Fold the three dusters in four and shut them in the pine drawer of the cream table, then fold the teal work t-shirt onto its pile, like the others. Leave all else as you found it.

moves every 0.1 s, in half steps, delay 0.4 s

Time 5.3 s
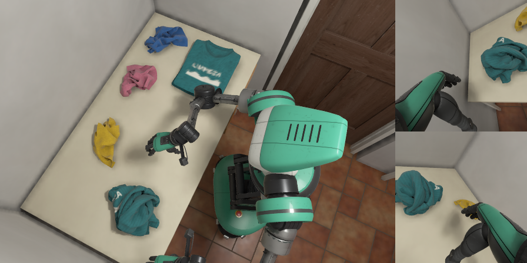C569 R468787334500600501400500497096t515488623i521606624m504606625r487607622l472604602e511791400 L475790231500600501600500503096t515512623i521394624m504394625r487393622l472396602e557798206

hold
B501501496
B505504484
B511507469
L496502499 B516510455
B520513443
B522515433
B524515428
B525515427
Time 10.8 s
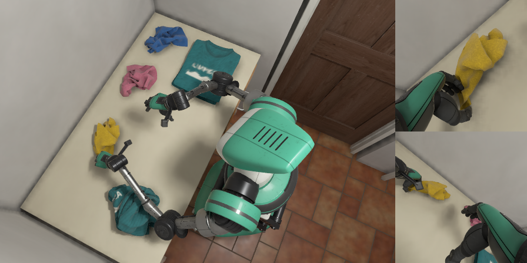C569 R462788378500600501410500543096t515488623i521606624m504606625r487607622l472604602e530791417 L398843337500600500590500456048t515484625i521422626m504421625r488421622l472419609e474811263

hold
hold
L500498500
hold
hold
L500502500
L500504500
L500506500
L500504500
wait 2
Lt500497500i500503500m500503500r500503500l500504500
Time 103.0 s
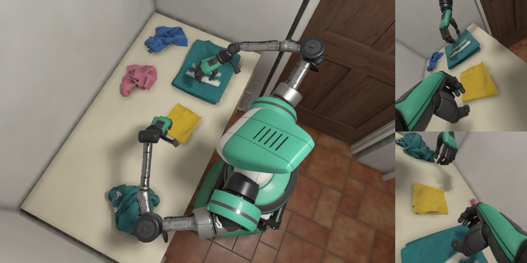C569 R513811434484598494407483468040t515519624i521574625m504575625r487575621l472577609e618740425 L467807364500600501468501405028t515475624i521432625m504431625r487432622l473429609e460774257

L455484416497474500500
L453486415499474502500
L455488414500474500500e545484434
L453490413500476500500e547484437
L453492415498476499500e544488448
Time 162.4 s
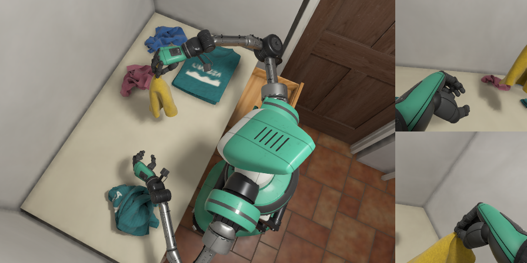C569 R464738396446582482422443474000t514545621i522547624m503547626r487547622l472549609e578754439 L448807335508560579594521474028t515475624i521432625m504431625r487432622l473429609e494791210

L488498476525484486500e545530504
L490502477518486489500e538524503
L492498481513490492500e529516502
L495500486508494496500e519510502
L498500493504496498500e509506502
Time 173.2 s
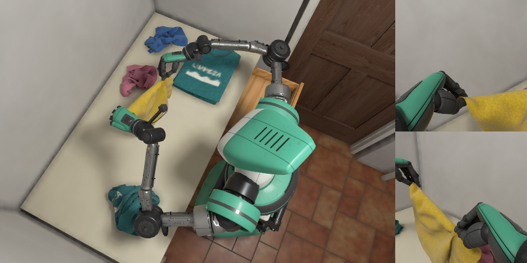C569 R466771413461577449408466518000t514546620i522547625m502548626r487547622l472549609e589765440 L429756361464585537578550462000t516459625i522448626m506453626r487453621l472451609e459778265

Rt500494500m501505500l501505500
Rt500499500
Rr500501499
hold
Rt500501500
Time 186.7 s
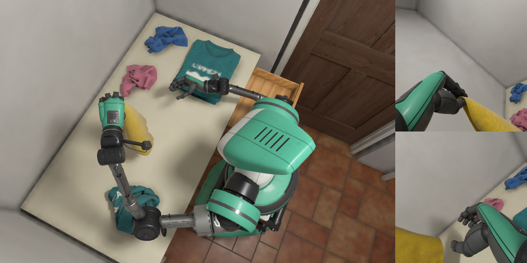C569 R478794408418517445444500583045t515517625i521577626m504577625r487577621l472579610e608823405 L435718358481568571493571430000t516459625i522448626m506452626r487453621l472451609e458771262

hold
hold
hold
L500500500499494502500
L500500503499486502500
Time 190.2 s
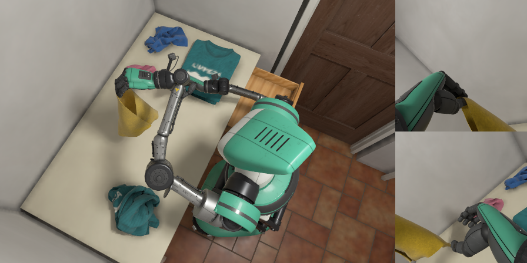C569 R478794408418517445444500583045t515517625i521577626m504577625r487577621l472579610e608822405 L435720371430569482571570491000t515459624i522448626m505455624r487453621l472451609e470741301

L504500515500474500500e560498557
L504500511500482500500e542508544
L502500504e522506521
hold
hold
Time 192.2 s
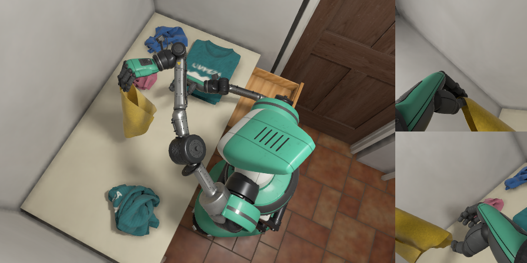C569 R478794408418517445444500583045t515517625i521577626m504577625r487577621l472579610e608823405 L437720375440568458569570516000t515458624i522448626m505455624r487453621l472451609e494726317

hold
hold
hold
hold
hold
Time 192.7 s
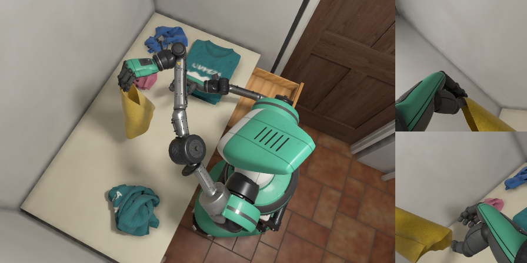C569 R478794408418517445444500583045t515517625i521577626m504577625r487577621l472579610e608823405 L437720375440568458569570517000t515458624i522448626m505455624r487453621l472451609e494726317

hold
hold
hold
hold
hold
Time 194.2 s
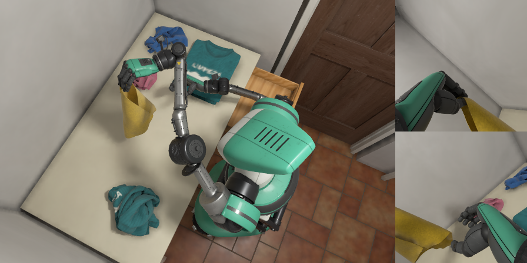C569 R478794408418517445444500583045t515517625i521577626m504577625r487577621l472579610e608823405 L437720375440568458569570516000t515458624i522448626m505455624r487453621l472451609e494726317

hold
hold
R498496493499496502500t500504500i500497500m500498500r500499500
R492492487498492503500t500507500i500494500m500495500r500495500l500496500
R487486480498488503500i500494500m500495500
R484482475495486504500t500504500i500495500m500495500r500495500
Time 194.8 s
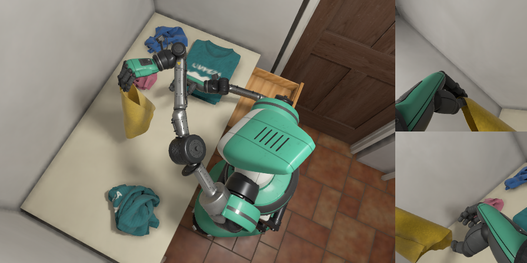C569 R478794408418517445444500583045t515517625i521577626m504577625r487577621l472579610e608823405 L437720375440568458569570516000t515458624i522448626m505455624r487453621l472451609e494726317

R480484473495484504500t500508498i499495499m500498499r500497500l500496500
R480486473496482505500t500501500i500499500m500498500l500499500
R480488473496484505500l500498500
R480492473496488505500
R479494472498492503500t500499500e474502505
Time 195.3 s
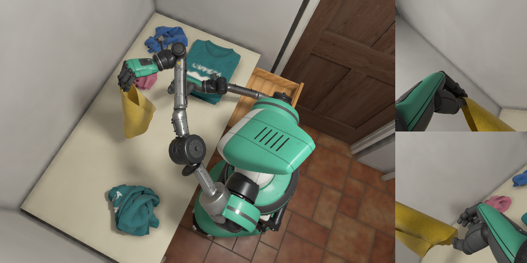C569 R476791404422514439439500579033t515523625i521571626m504572625r487573621l473575610e605821409 L437720375440568458569570517000t515458624i522448626m505455624r487453621l472451609e494726317

R477494470e470512497
R476494472e464520488
R474496471
R472496474
R472498474
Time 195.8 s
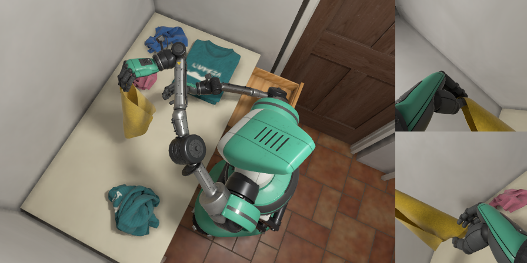C569 R470788396431509429428500570029t515525625i521569626m504569625r487570621l473572610e599819414 L437720375440568458569570516000t515458624i522448626m505455624r487453621l472451609e494725317

R471498476
R470498477
R474498481
R481498486
R492498491
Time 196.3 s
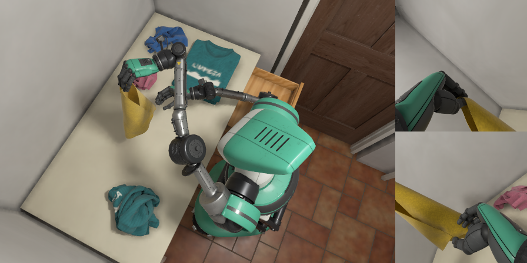C569 R464787389431509428428500569030t515524624i521569626m504569625r487570621l473572610e589825410 L437720375440568458569570517000t515458624i522448626m505455624r487453621l472451609e494725317

hold
hold
R500500500
hold
hold
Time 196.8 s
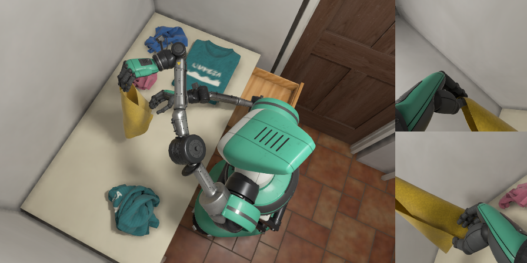C569 R457787384431509428428500570030t515524624i521569626m504569625r487570621l473572610e581827406 L437720375440568458569570517000t515458624i522448626m505455624r487453621l472451609e494725317

hold
hold
hold
hold
hold
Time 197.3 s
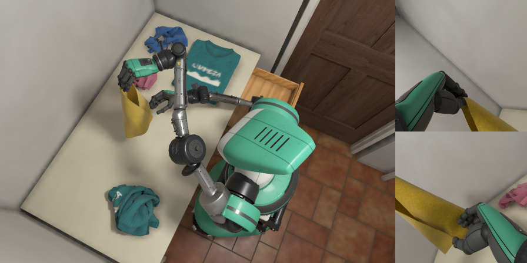C569 R457787384431509429428500570030t515524624i521569626m504569625r487570621l473572610e581827406 L437720375440568458569570517000t515458624i522448626m505455624r487453621l472451609e494725317

hold
hold
hold
hold
hold
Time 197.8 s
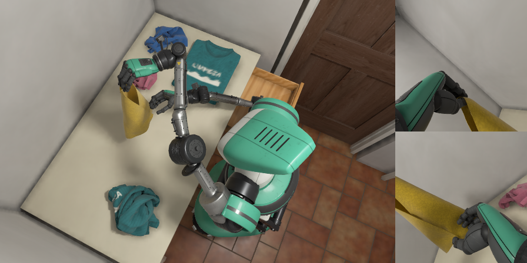C569 R457787384431509429428500570030t515524624i521569626m504569625r487570621l473572610e581827406 L437720375440568458569570517000t515458624i522448626m505455624r487453621l472451609e494725317

hold
hold
hold
hold
hold
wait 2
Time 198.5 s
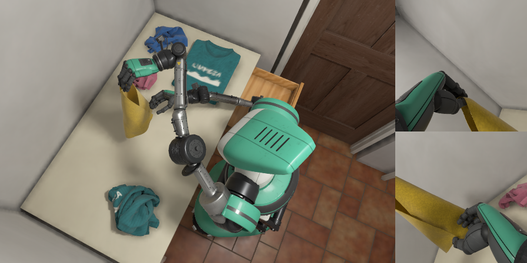C569 R457787384431509429428500570030t515524624i521569626m504569625r487570621l473572610e581827406 L437720375440568458569570517000t515458624i522448626m505455624r487453621l472451609e494725317

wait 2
R497498498
R492500494
R488500489
R485500486
R486498485
R489500482
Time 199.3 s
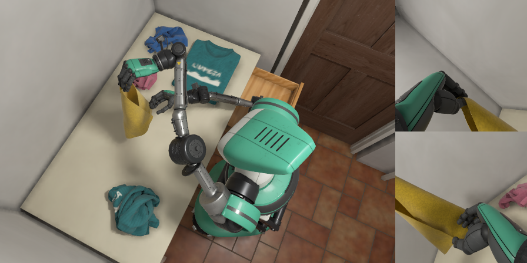C569 R457787384431509429428500570030t515524624i521569626m504569625r487570621l473572610e581828406 L437720375440568458569570517000t515458624i522448626m505455624r487453621l472451609e494725317

R492500481
R492498481
R493498480
R493498480500498500500
R495500484
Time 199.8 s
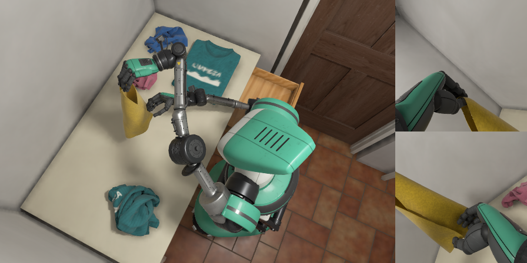C569 R453787380431509428428500570030t515524624i521569626m504569625r487570621l473572610e577829403 L437720375440568458569570517000t515458624i522448626m505455624r487453621l472451609e494725317

R496500489
R498500493
hold
hold
hold
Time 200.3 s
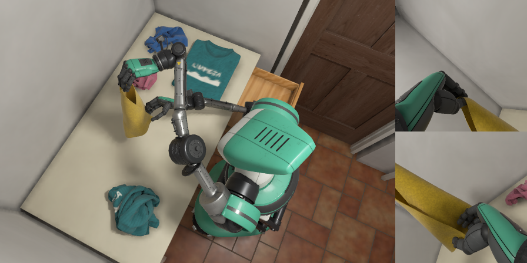C569 R451787375431509428428500569030t515524624i521569626m504569625r487570621l473572610e573831400 L437720375440568458569570517000t515458624i522448626m505455624r487453621l472451609e494725317

hold
hold
hold
hold
hold
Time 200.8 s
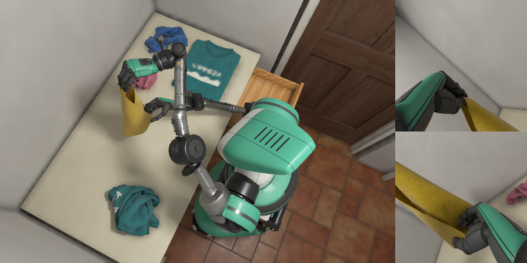C569 R451787375431509428428500569030t515524624i521569626m504569625r487570621l473572610e573831399 L437720375440568458569570517000t515458624i522448626m505455624r487453621l472451609e494725317

hold
hold
hold
hold
hold
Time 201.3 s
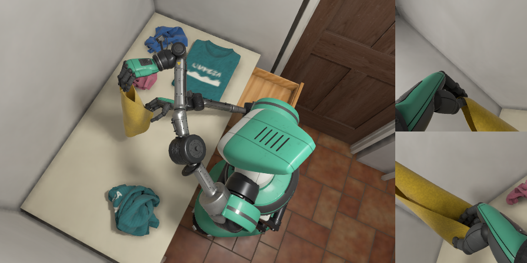C569 R451787375431509428428500569030t515524624i521569626m504569625r487570621l473572610e573831400 L437720375440568458569570517000t515458624i522448626m505455624r487453621l472451609e494725317

hold
hold
hold
hold
hold
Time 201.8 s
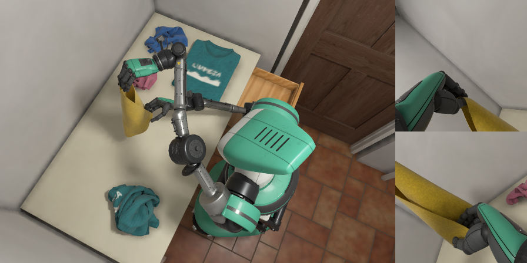C569 R451787375431509428428500569030t515524624i521569626m504569625r487570621l473572610e573831400 L437720375440568458569570517000t515458624i522448626m505455624r487453621l472451609e494725317

hold
hold
hold
hold
hold
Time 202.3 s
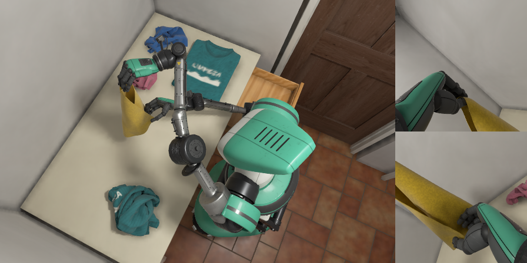C569 R451787375431509428428500569030t515524624i521569626m504569625r487570621l473572610e573831400 L437720375440568458569570517000t515458624i522448626m505455624r487453621l472451609e494725317

hold
hold
hold
hold
hold
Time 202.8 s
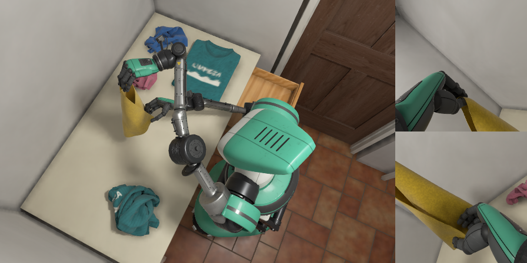C569 R451787375431509428428500569030t515524624i521569626m504569625r487570621l473572610e573831400 L437720375440568458569570517000t515458624i522448626m505455624r487453621l472451609e494725317

hold
hold
hold
hold
hold
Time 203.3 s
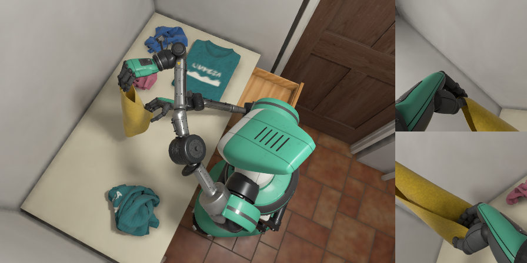C569 R451787375431509428428500569030t515524624i521569626m504569625r487570621l473572610e573831400 L437720375440568458569570517000t515458624i522448626m505455624r487453621l472451609e494725317

Rt500502500i500497500m500498500r500498500l500498500
Rt500505500i500494500m500495500r500496500l500495500
Ri500494500m500495500r500496500
Rt500505500i500494500m500495500r500496500l500495500
Rt500504500i500494500m500495500r500496500l500494500
Rt500504500i500494500m500495500r500496500l500494500
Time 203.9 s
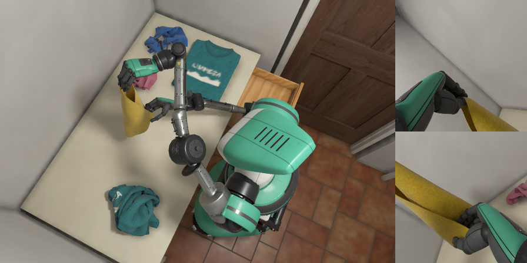C569 R451787375431509428428500569027t515526624i521567626m504568625r487569621l473571610e573831400 L437720375440568458569570517000t515458624i522448626m505455624r487453621l472451609e494725317

Rt500504500i500493500m500495500r500496500l500494500
Rt500504500i500493500m500495500r500496500l500494500
Rt500504500i500493499m500495500r500496500l500494500
Rt500505500i500493498m500495500r500496500l500494500
Rt500505500m500495500r500496500l500494500
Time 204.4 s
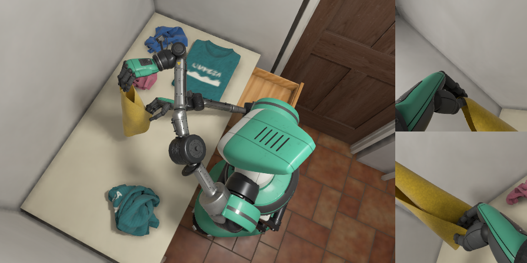C569 R451787375431509428428500569011t515533624i521557626m504560625r487562621l473562610e573831400 L437720375440568458569570517000t515458624i522448626m505455624r487453621l472451609e494725317

Rt500505500i499496499m500494500r500495500l500494499
Rt500507500m500494500r500495500
Rt500508499r500495500
Rt501510497i499495498m500497498r500494500l500499500
Rt503525490i498486495m501493496
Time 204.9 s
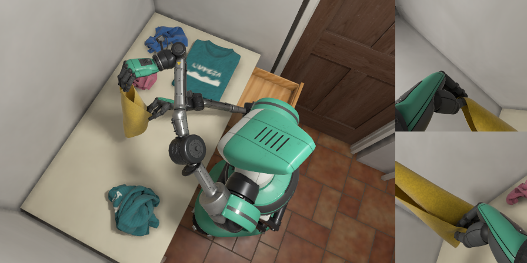C569 R451787375431509428428500569000t515537625i522551626m504552626r487556621l472552610e573831400 L437720375440568458569570517000t515458624i522448626m505455624r487453621l472451609e494725317

Rt505537481i498479490m501490494
Rt506541477i498477488m501488493
hold
Rt506539478m502490494
Ri497477489
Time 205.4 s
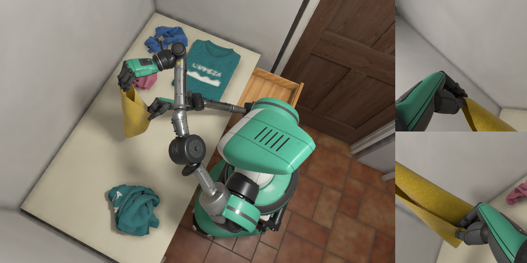C569 R451787375431509428428500569000t514540625i520551626m504548626r487548621l472549609e573831400 L437720375440568458569570517000t515458624i522448626m505455624r487453621l472451609e494725317

hold
hold
hold
hold
hold
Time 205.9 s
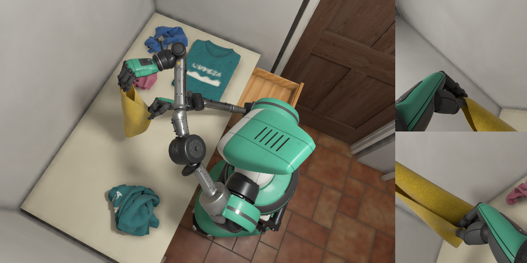C569 R451787375431509428428500569000t514542624i521550626m502546625r487547621l473549609e573831400 L437720375440568458569570517000t515458624i522448626m505455624r487453621l472451609e494725317

hold
hold
hold
hold
hold
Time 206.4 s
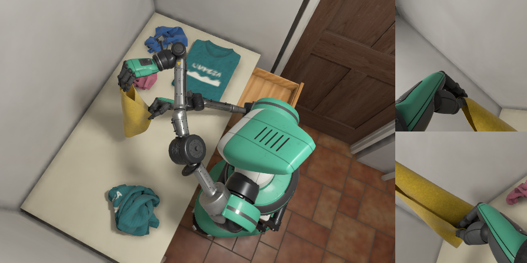C569 R451787375431509428428500569000t513542624i521550625m502546625r487547621l473549609e573831400 L437720375440568458569570517000t515458624i522448626m505455624r487453621l472451609e494725317

hold
hold
hold
hold
R508498506506500499500 L500498493502502497500
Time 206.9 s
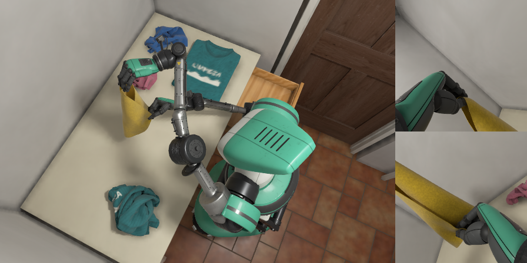C569 R451787375431509428428500569000t513542624i521550625m502546625r487547621l473549609e573831400 L437720375440568458569570517000t515458624i522448626m505455624r487453621l472451609e494725317

R515496514512498497500 L500500483504508495500e480476463
R522492521519496494500 L500502470506514492500e467466438
R528486526525496494500 L502504461508516489500e462470427
R528486529526494495500 L501506458510518487500e463476425
R528486529528494493500 L502508461508518486500e472476424
R528484529526494492500 L503508462508518486500e479476424
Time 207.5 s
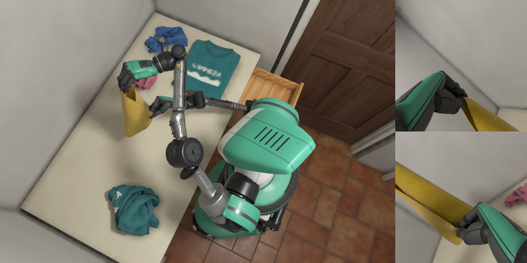C569 R452787376432512428427498569000t513542624i521550625m502546625r487547621l473549609e574829402 L437720373440570461571569516000t515458624i522448626m505455624r487453621l472451609e492723313

R530482527526494492500 L505510464510518487500e482480427
R528480526528494493500 L506512462510518487500e481490428
R525476526526494495500e518448546 L505514464508518486500e484492428
R524476525525494494500 L505518464508520486500e487494428
R525474524528494493500 L506520465508520486500e485502429
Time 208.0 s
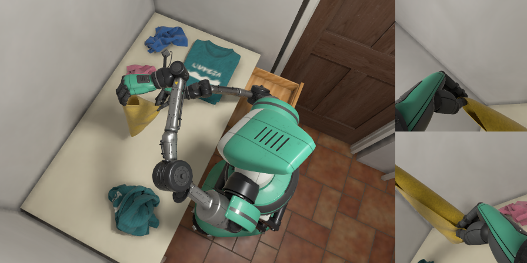C569 R461784384437535431423486563000t513543624i521550626m502547625r487547621l473549609e579819417 L437723363443579478580559507000t515458624i522448626m505455624r487453621l472451609e483716294

R526472522528494493500 L508522466510518487500e482512434
R522472521528494493500 L508522469510518487500
R520470520528494493500 L507524470507520488500
R520470520526494492500 L509526472507520488500
R521468518526494492500 L509528472508518486500
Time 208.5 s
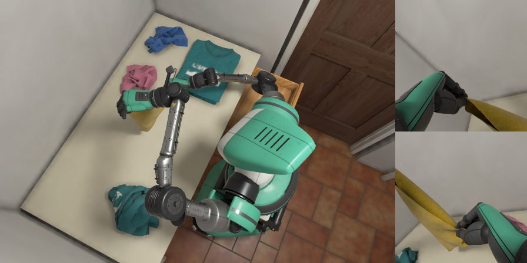C569 R467779391442553438420477555000t513543624i521550626m502547625r487547621l473549609e584806428 L439727355449586493586551498000t516458624i522448626m505454625r487453621l472451609e479714274

R521466516528494493500 L510528473510518487500
R518466513526494495500 L512530474510520487500
R516464512526496495500 L514530478508520486500
R516464509528496493500 L514530481508520486500
R515464506528494493500 L515532484510520487500
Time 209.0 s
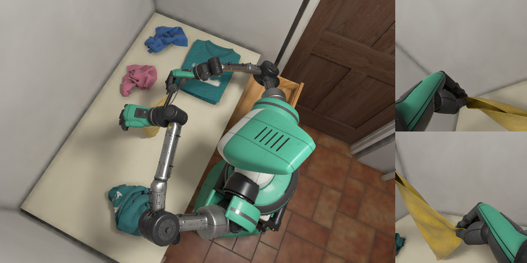C569 R474771397450572452415470543000t513543624i521550626m502547625r487547621l473549609e585795434 L442735347460591510590541485000t516458624i522448626m505454625r487453621l472451609e474721258

R514464505528494493500 L516534485510518487500
R512464504526494492500 L518534486507518488500
R512464504526494492500 L518534486507520488500
R512464501526494495500 L517534488510520487500
R510470500521496496500 L514528488508516489500
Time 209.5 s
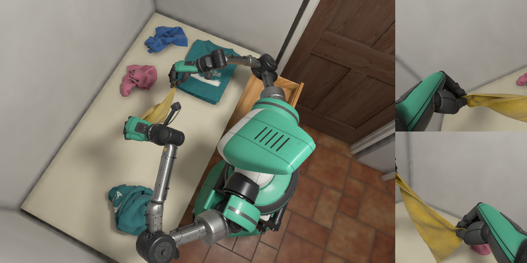C569 R478763400456585470411466531000t513543624i521550626m502547625r487547621l473549609e580786437 L446744343473593524590533471000t516458624i522448626m505453625r487453621l472451609e471731244

R506478499515498496500 L509520492505510494500
R503488500510498497500 L505510496501506496500
hold
R502498501
hold
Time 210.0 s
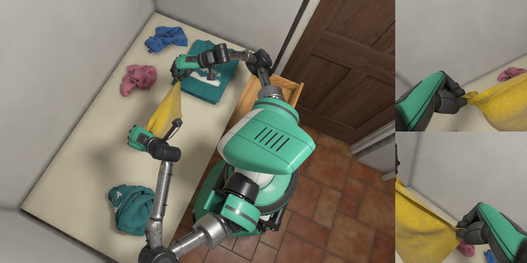C569 R482754401463592487408465520000t513543624i521550626m502547625r487547621l473549609e573779439 L451752340487593533588527460000t516458624i522448626m505453625r487453621l472451609e472740233

hold
hold
R500500500
hold
hold
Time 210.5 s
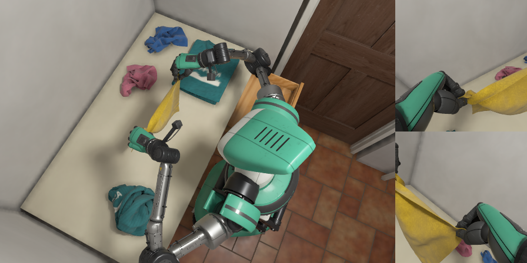C569 R482753402463593490408466518000t513543624i521550626m502547625r487547621l473549609e571777439 L451753340489594534587525458000t516458624i522448626m505453625r487453621l472451609e472741232

hold
hold
hold
hold
hold
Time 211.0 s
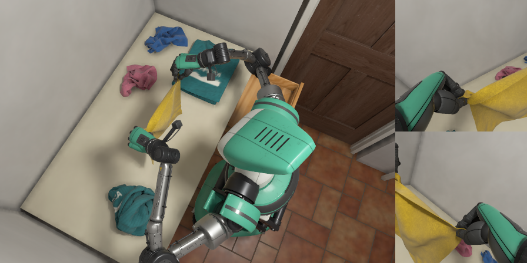C569 R482753402463592490408466518000t513543624i521550626m502547625r487547621l473549609e571777439 L451753340489594534587525458000t516458624i522448626m505453625r487453621l472451609e472741232

hold
hold
hold
hold
hold
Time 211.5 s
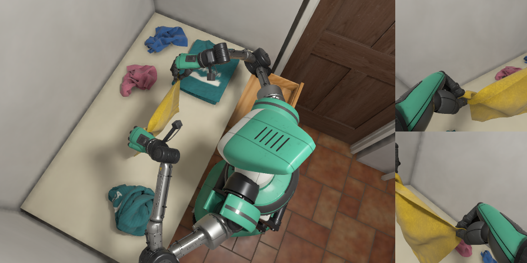C569 R482753402463592490408466518000t513543624i521550626m502547625r487547621l473549609e571777439 L451753340489594534587525458000t516458624i522448626m505453625r487453621l472451609e472741232

hold
hold
hold
hold
hold
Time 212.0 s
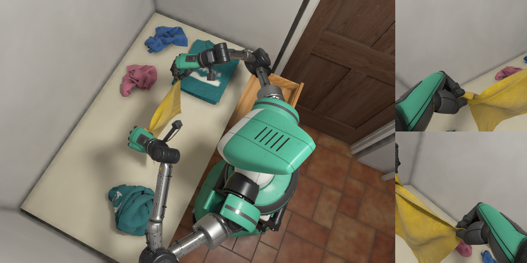C569 R482753402463592490408466518000t513543624i521550626m502547625r487547621l473549609e571777439 L451753340489594534587525458000t516458624i522448626m505453625r487453621l472451609e472741232

hold
hold
hold
hold
hold
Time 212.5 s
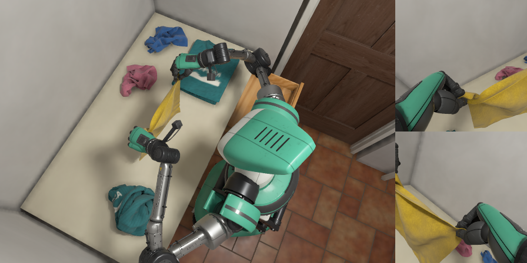C569 R482753402463592490408466518000t513543624i521550626m502547625r487547621l473549609e571777439 L451753340489594534587525458000t516458624i522448626m505453625r487453621l472451609e472741232

hold
hold
hold
hold
hold
